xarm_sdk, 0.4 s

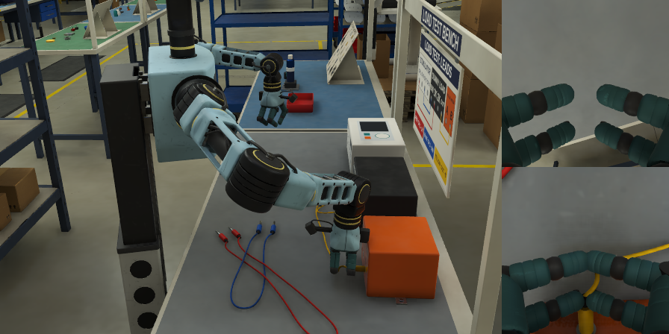R 364 -331 26, -7 2 -100, 30 95 0, 0, tips 19 -4 109, 19 6 110, -19 8 107, -19 -9 107. L 356 403 140, 0 0 -100, -63 -77 0, 16, tips 19 16 109, 19 -16 109, -19 -16 109, -19 16 109. Base. Camera 6 -1375 776, 14 91 -40, 99 -16 -4
right.set_servo_cartesian([364.4, -330.9, 26.0, 179.9, -4.3, 162.6])
right.set_gripper_position(0)
right.move_thumb(18.6, -3.8, 109.5)
right.move_index(18.6, 6.5, 109.9)
right.move_middle(-18.6, 8.1, 107.2)
right.move_ring(-18.6, -8.8, 107.3)
left.set_servo_cartesian([355.9, 403.0, 140.3, 179.9, 0.2, -39.4])
left.set_gripper_position(119)
left.move_thumb(18.6, 15.7, 108.9)
left.move_index(18.6, -16.1, 109.3)
left.move_middle(-18.6, -16.3, 109.0)
left.move_ring(-18.6, 15.9, 109.1)
base.move(0.0, 0.0, 0.0)

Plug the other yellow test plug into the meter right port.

right.set_servo_cartesian([361.6, -330.1, 25.9, 179.9, -4.3, 162.6])
right.set_gripper_position(123)
right.move_thumb(18.6, -15.7, 109.4)
right.move_index(18.6, 15.9, 109.3)
right.move_middle(-18.6, 17.4, 109.2)
right.move_ring(-18.6, -16.1, 109.4)
left.set_servo_cartesian([354.9, 403.3, 140.5, 179.9, 0.1, -39.3])
left.move_thumb(18.6, 15.0, 108.4)
left.move_index(18.6, -15.5, 108.9)
left.move_middle(-18.6, -16.7, 109.4)
left.move_ring(-18.6, 15.8, 109.1)
base.move(-0.2, 0.1, 0.0)
